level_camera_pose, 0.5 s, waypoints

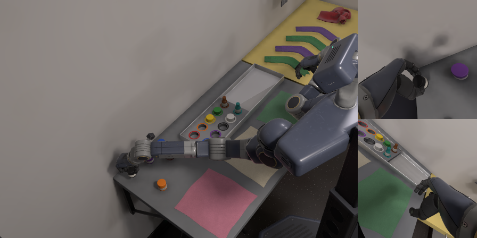R 468 1227 1376, 0 100 0, -79 0 62, 46, tips 15 16 124, 24 77 125, 7 77 125, -10 40 66, -22 39 59. L -356 1342 997, 0 100 0, 90 0 -44, 32, tips 15 -22 124, 24 -69 126, 6 -70 126, -10 -41 56, -22 -41 51. Base. Camera 2207, -8 72 69, 99 11 0
R617807594500600500421500562046t500500500i500500500m500500500r500500500l500500500 L411836499500600500590500456032t500500500i500500500m500500500r500500500l500500500 B500500500

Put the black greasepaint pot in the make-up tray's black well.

R617807594500600500421500562047t500499500l500500499 L415825502500600500589500454017t501491498i500505498m500505498r500498499
